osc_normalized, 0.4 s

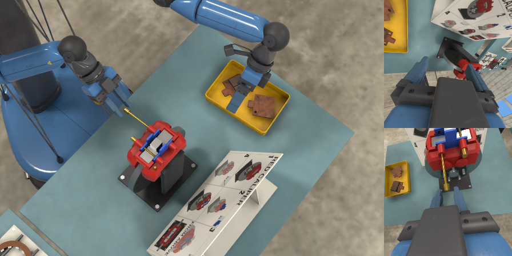R 442 -19 250, 71 1 -70, 1 -100 0, 30. L 685 199 305, -2 -51 -86, 23 -84 49, 94. Base. Camera 950 -411 1716, -20 30 -93, 77 64 4

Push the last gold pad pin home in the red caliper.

[0.000, 0.000, 0.000, 0.000, 0.000, 0.000, 1.00, 0.000, 0.000, 0.000, 0.000, 0.000, 0.000, -0.99, 0.000, 0.000, 0.000]
